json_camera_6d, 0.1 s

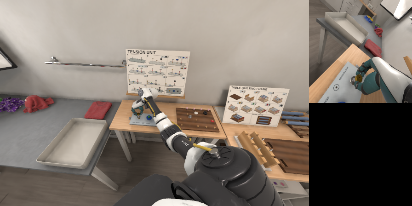R -130 84 813, -2 74 68, -100 -5 3, 17, tips 15 29 124, 25 59 126, 7 61 125, -10 43 56, -22 42 51. Base. Head -37 41. Camera 1483, 1 -74 -67
{"arm": {"position": [-0.130, 0.084, 0.813], "rotation": [-0.053, 0.675, -0.736, -0.998, -0.049, 0.026], "gripper": 0.017, "thumb": [0.015, 0.029, 0.124], "index": [0.025, 0.059, 0.126], "middle": [0.007, 0.061, 0.125], "ring": [-0.010, 0.043, 0.056], "little": [-0.022, 0.042, 0.051]}, "base": [0.000, 0.000, 0.000], "head": [-0.642, 0.719]}

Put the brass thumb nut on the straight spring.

{"arm": {"position": [-0.129, 0.084, 0.814], "rotation": [-0.148, 0.667, -0.730, -0.989, -0.109, 0.100], "gripper": 0.002, "thumb": [0.017, 0.045, 0.119], "index": [0.023, 0.050, 0.123], "middle": [0.006, 0.055, 0.122], "ring": [-0.010, 0.043, 0.056], "little": [-0.021, 0.041, 0.052]}, "base": [0.000, 0.000, 0.000], "head": [-0.642, 0.719]}
